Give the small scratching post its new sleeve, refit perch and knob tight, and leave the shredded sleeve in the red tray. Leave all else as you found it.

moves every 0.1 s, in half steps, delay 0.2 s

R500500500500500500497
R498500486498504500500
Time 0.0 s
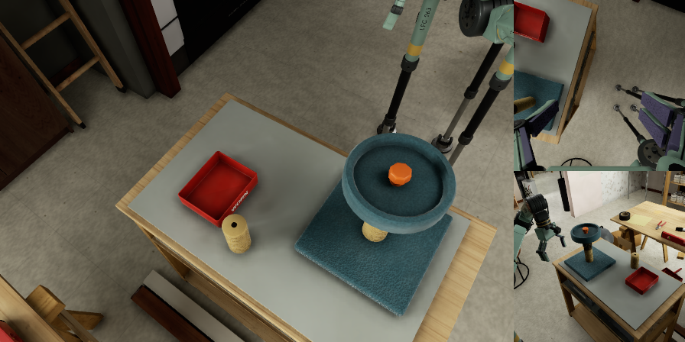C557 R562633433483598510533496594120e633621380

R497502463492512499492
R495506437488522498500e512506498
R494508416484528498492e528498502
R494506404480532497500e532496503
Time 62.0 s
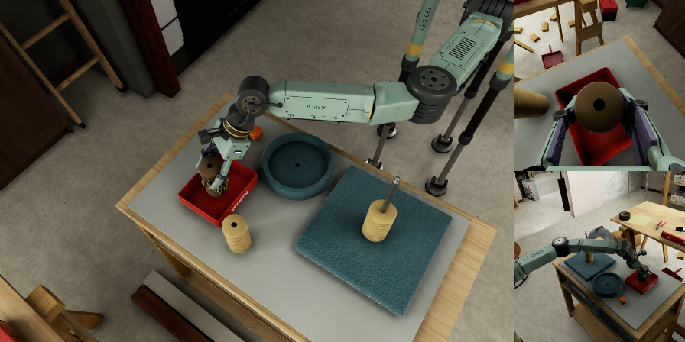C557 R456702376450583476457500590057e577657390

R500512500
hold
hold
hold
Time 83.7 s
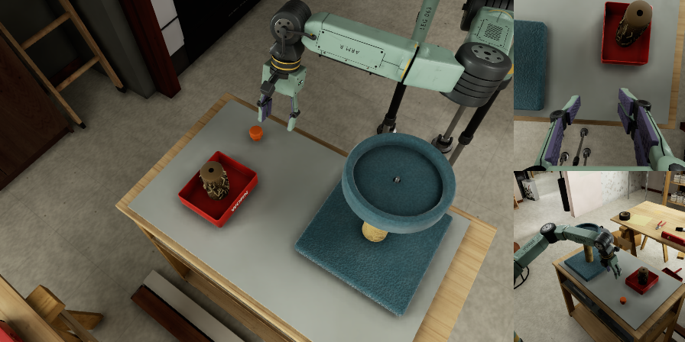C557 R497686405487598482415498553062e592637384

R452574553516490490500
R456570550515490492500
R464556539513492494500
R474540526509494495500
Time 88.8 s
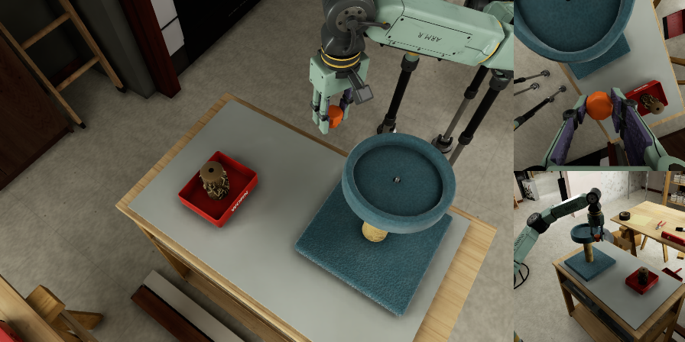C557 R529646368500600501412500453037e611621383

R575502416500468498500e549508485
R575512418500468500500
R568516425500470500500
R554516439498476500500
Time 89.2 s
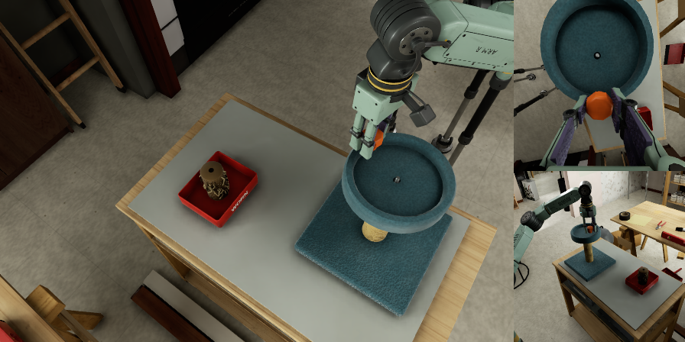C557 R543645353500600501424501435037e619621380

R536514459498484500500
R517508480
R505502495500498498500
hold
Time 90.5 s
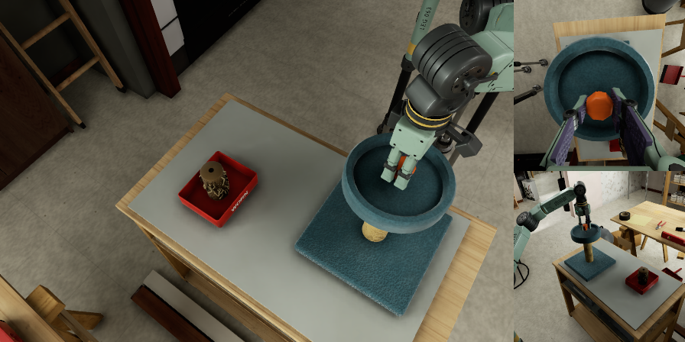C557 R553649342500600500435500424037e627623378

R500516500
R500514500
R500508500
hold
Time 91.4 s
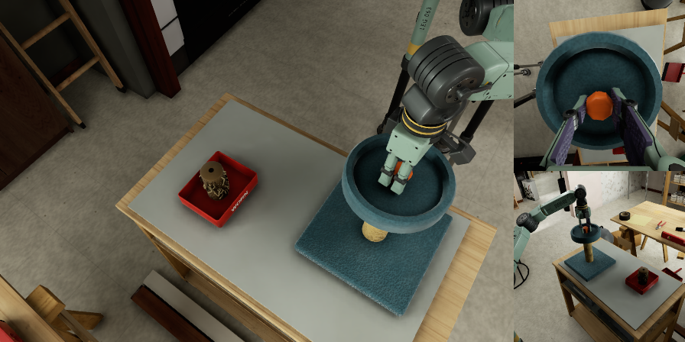C557 R553653342500600500427500432037e629626377

R500504498500606500500e502498500
R500504498500606500500
R498504498500606500500
R498504498500606500500
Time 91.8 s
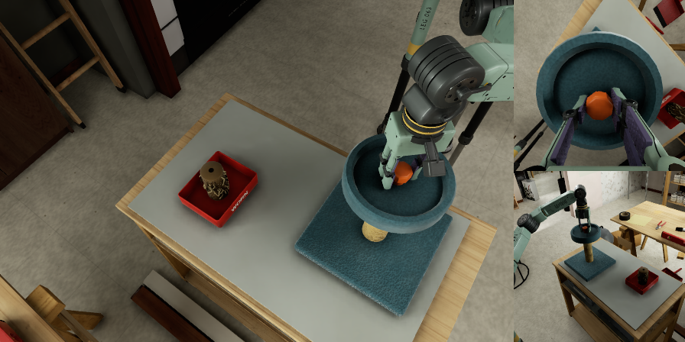C557 R553653342500600500400500502037e629627377

R498504500500604500500e502496502
R498504500500606500500
R498504500500606500500
R498502500502606500500
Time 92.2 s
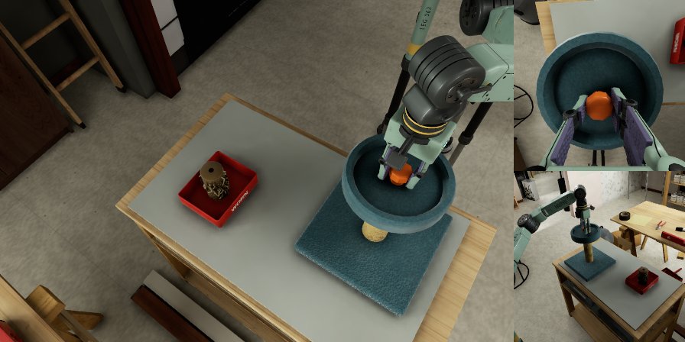C557 R553653342500600500430500571037e629627377

R498502500502606500500
R498502500500606500500e501490504
R498502500500606500500
R498502500502606500500
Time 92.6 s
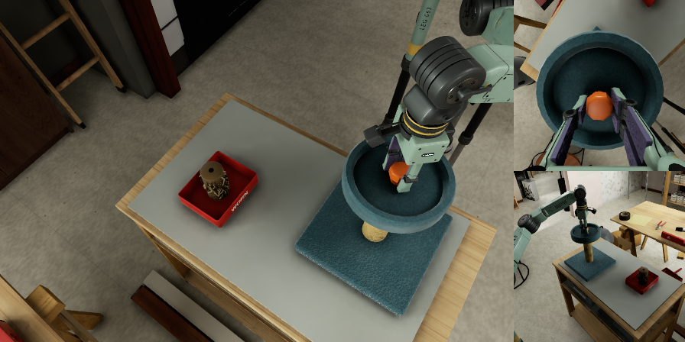C557 R554653341500600500501500600037e628629376

R498502502502606500500
R498502502500604500500e500504498
R498502502500606500500e503488505
R498502502502604500500
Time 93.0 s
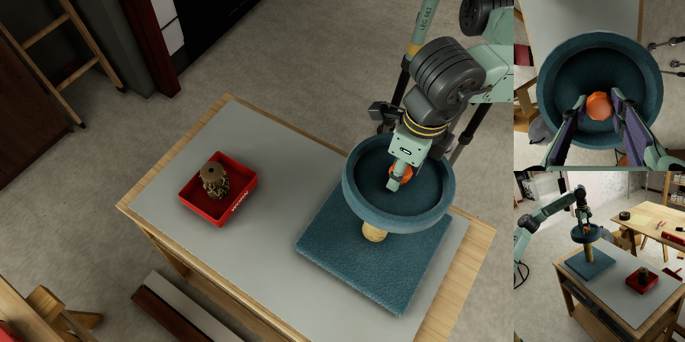C557 R553653341500600500571500571037e628628376

R500502502502604500500
R500502502500604500500
R500502502500606500500e502496500
R500502502500604500500e504490503
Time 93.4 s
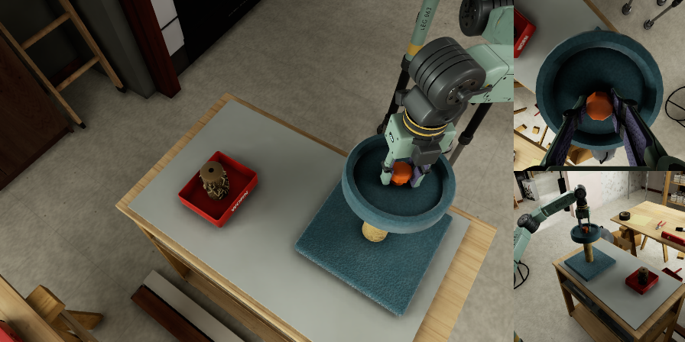C557 R553654341500600500600500501037e629628377

R500502502500604500500
R502502500500598500500
R502502500500562500500
hold
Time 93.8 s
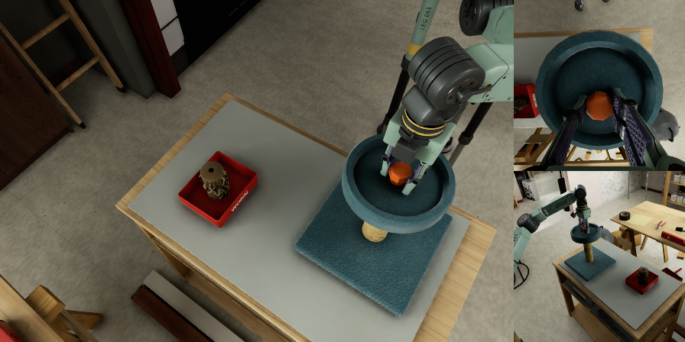C557 R553654341500600500572500430037e629627377

hold
hold
R500500500500500500500
hold
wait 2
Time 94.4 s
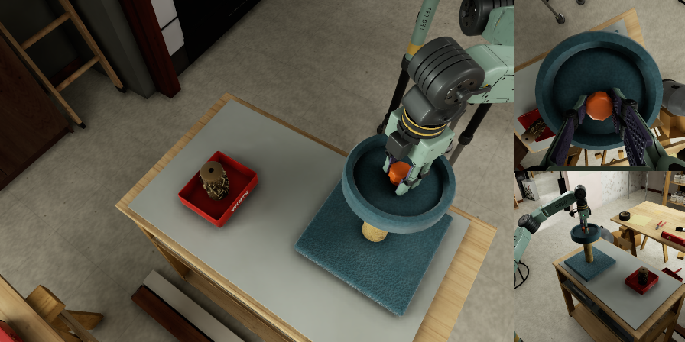C557 R553654341500600500550500413037e628628376

R500500500500500500510
hold
hold
hold
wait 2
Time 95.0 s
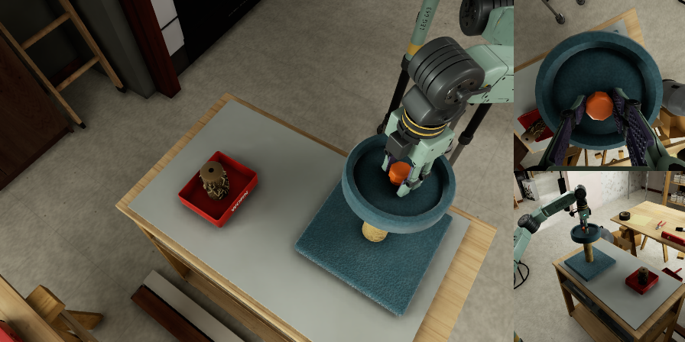C557 R553654341500600500550500413047e628628376

R502500500500482500500
R502502500500442500500
R502502500500408500500
R500500500500394500500
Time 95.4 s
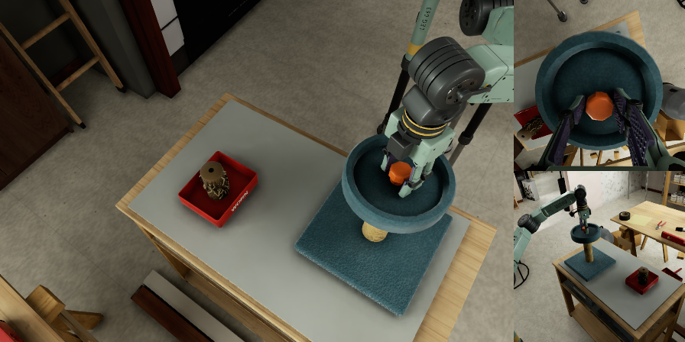C557 R553654341500600500559500419047e628628376

R500498500500392500500
R500498500500392500500
R500500500500392500500
R500500500500392500500
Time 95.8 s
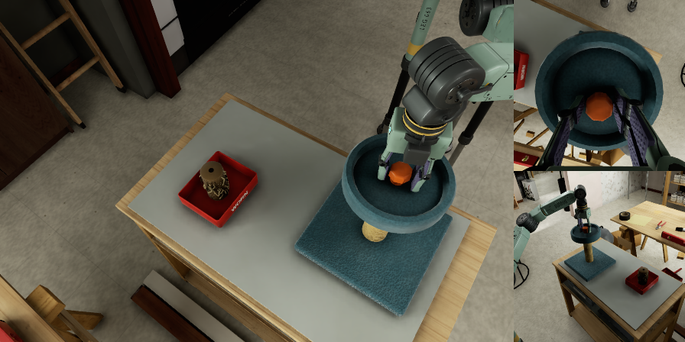C557 R553654341500600500599500484047e629626377

R500500500500394500500
R500500498500392500500
R500500500500394500500
R500500500500392500500
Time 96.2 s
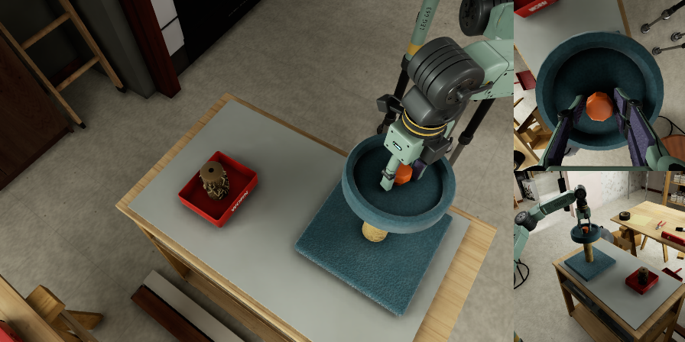C557 R553654341500600500580500560047e630623379

R500500500500390500500
R500498500500392500500
R500498500500392500500
R500500500500392500500
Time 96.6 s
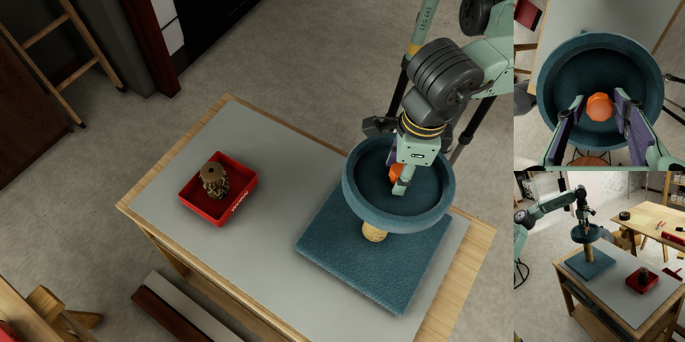C557 R553654341501600500511500599047e630620380

R500500500500392500500e504498503
R500500500500394500500
R500500498500392500500e502500500
R500500500498392500500e502502498
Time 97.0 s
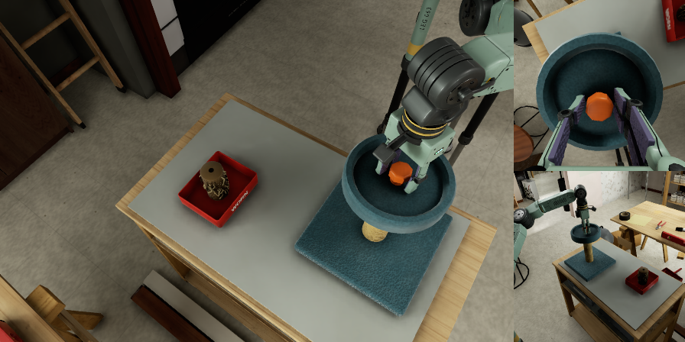C557 R553654341500600500437500577047e630617382

R500500500500392500500
R500500500500390500500e502502500
R500498500500390500500
R500500500500394500500e500498502
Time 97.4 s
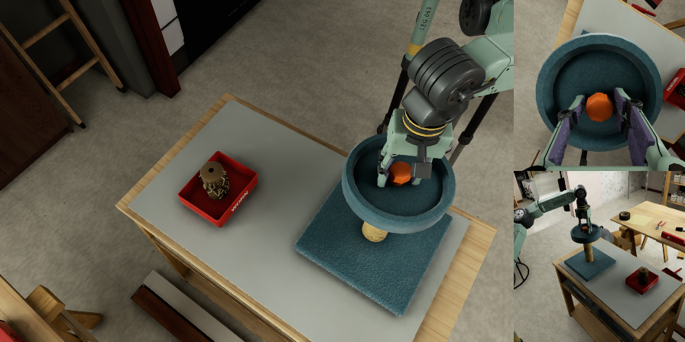C557 R553653341500600500400500497047e630617382

R500500500500390500500e501506496
R500500500500390500500
R500500500500410500500
R500500500500448500500
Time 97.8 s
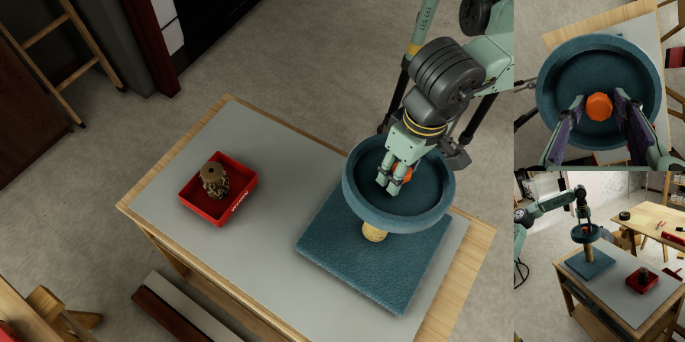C557 R553654341500600500426500433047e630617382

R500500500
hold
R500500502500502500460
R500500502500502500460
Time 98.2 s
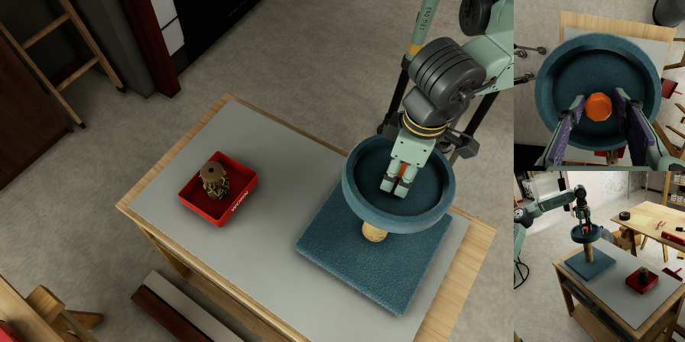C557 R553654341500600500451500413047e630615382

R500500500500500500460
R500500500500500500460
R500500498500500500490
R500500498500500500490
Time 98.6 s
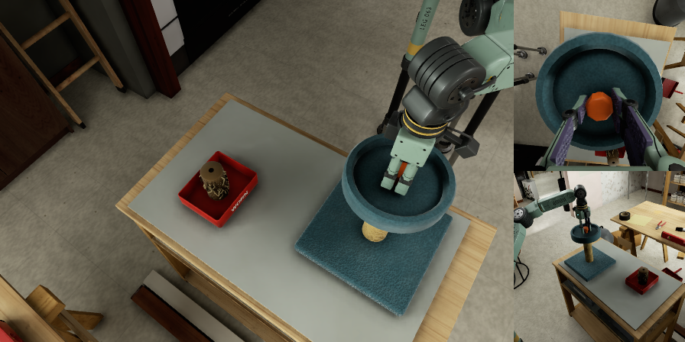C557 R553654342500600500451500413038e631615382

R500500498500500500490
hold
R500500498500516500500
R500500498500556500500
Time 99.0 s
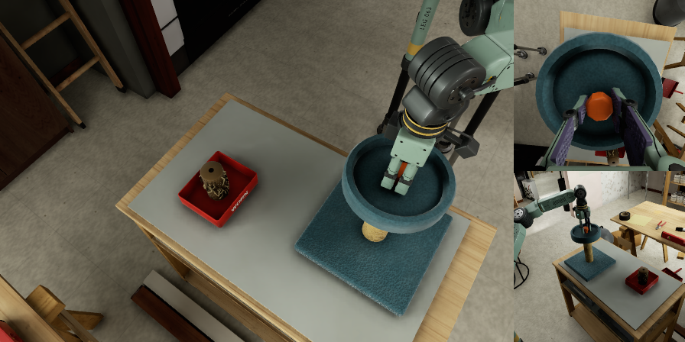C557 R553654342500600500451500413037e630615382

R500500498500590500500
R500500498500604500500
R500500498500608500500
R500500498500604500500
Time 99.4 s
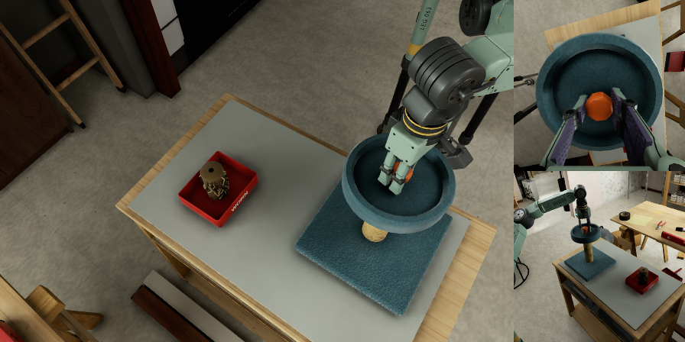C557 R553654342500600500417500445037e630617381

R500500498500608500500
R500500498500606500500
R500500498500608500500
R500500498500604500500
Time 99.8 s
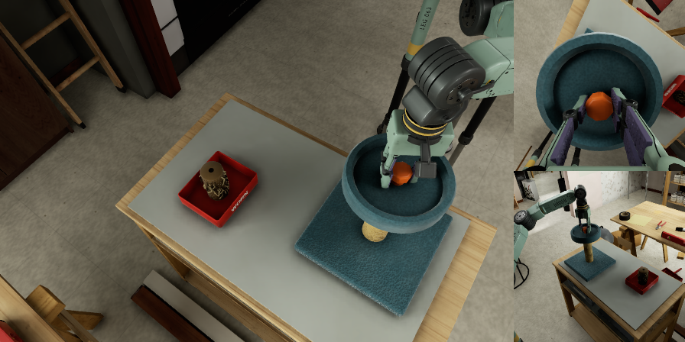C557 R553654341500600500402500521037e630621379

R500500498500606500500
R500500498500606500500
R500500498500606500500
R500500498500606500500
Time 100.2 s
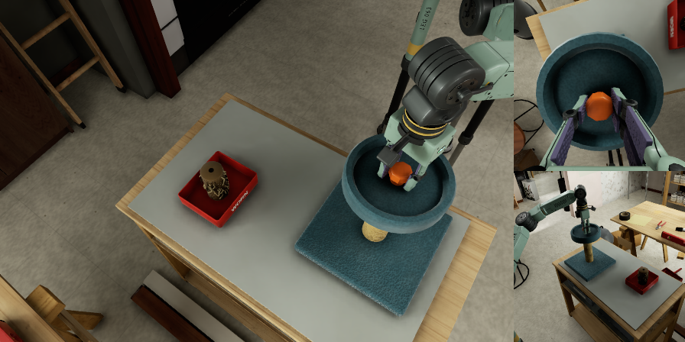C557 R553654341500600500445500584037e630624378

R500500500500606500500
R500500500500604500500
R500500500500606500500e498500500
R500500498500606500500
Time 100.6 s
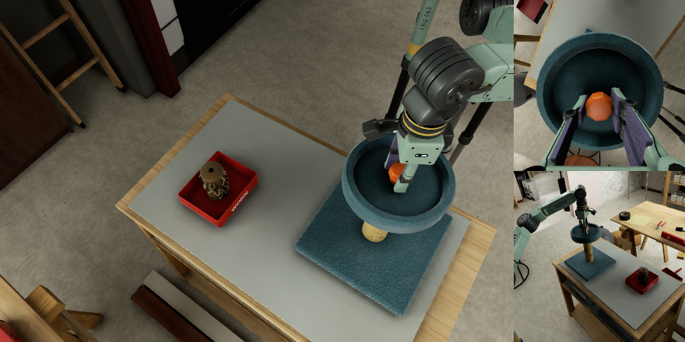C557 R553654341500600500521500598037e629627377

R500500498500604500500
R500500498500606500500
R500500500500606500500e500502500
R500500500500604500500e503486505
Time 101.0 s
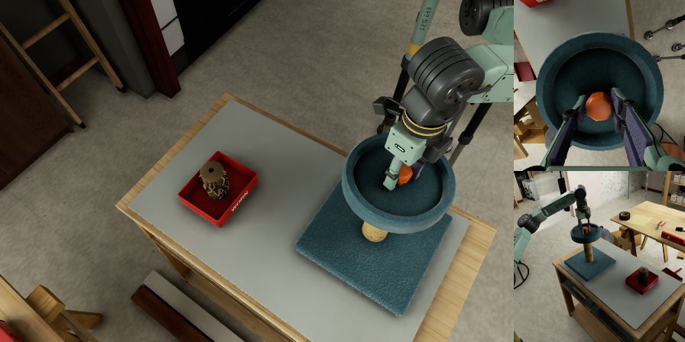C557 R553654341500600500584500554037e629628376

R500500498500606500500
R500500498500606500500
R500500498500604500500
R500500498500604500500
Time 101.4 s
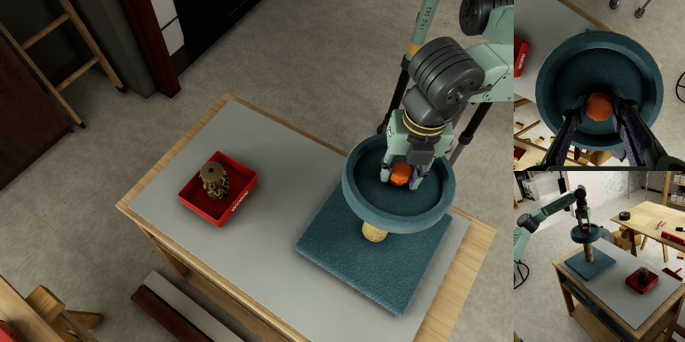C557 R553654341500600500598500479037e629627377

R500500498500588500500
R500500498500552500500
hold
hold
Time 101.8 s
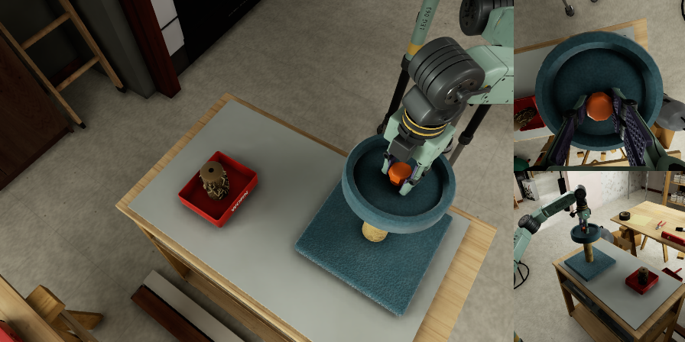C557 R553654341500600500561500421037e628629376

R500500500500500500500
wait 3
R500500500500500500510
hold
hold
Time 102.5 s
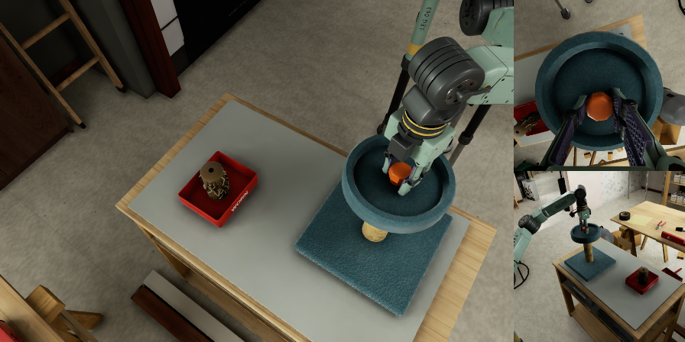C557 R553654342500600500560500420037e628630376

R500500500
hold
R500500500500470500500
R500500500500428500500
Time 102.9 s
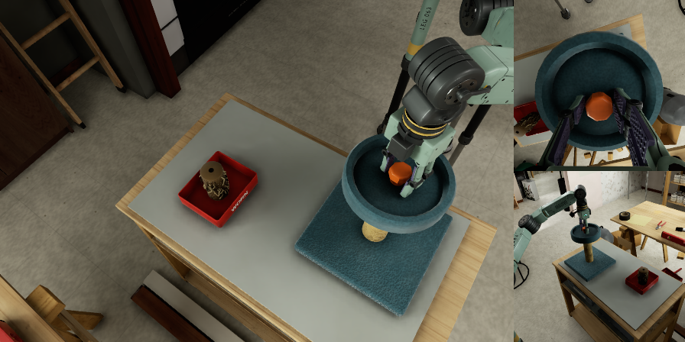C557 R553654341500600500560500420047e628630376

R500500498500400500500
R500500498500394500500
R500500500500392500500
R500500500500392500500
